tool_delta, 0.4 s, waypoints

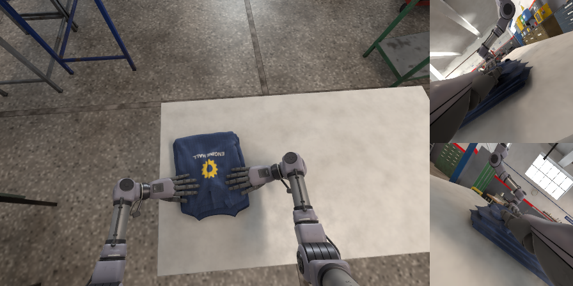R 136 870 145, -41 91 -6, -90 -41 -14, 28, tips 56 104 74, 30 143 98, 5 150 105, -20 144 99, -44 121 86. L -155 870 106, 41 91 7, -90 42 -14, 27, tips 56 -104 74, 30 -141 99, 5 -151 105, -20 -143 100, -44 -122 86. Base. Camera 870, 0 93 36, 100 0 0

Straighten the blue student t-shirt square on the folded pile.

R502506477505502501495t500500500i500501499m500490510r500500499l500501499 L501492476496501499498t500500500i500501501m500502501r500501501l500500499 B500500500
